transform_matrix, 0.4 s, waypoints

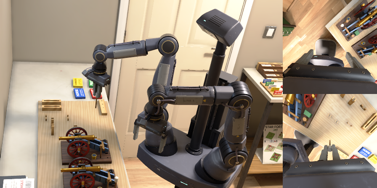R 156 -491 198, -1 0 -100, -7 -100 0, 13. L 371 -65 251, 0 0 -100, 0 -100 0, 110. Base. Camera 1512 482 1208, -76 -41 -50, -54 83 14
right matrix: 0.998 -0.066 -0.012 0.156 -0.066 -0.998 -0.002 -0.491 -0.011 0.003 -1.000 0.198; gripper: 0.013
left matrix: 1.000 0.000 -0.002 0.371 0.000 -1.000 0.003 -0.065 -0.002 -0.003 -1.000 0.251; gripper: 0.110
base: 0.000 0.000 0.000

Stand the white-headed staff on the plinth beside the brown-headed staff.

right matrix: 0.999 -0.032 -0.002 0.261 -0.032 -0.999 0.008 -0.390 -0.002 -0.008 -1.000 0.213; gripper: 0.000
left matrix: 1.000 0.000 -0.001 0.372 0.000 -1.000 0.001 -0.065 -0.001 -0.001 -1.000 0.251
